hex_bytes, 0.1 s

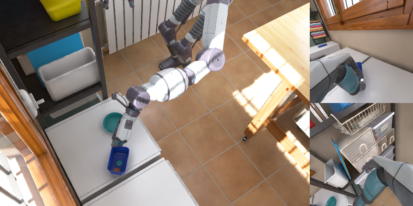R -115 1087 1194, 0 59 -81, -94 29 20, 119, tips 21 -14 152, 30 130 154, 6 130 155. L -108 1338 565, -40 91 -7, -4 6 100, 3, tips 21 -43 153, 24 -77 155, 9 -55 79. Camera 1445, 5 86 50, 100 -6 0

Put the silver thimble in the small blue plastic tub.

8008008008008008000008008008008008008008008008007F86F57DC7DB7AF87DFFF800800800800800800800800800
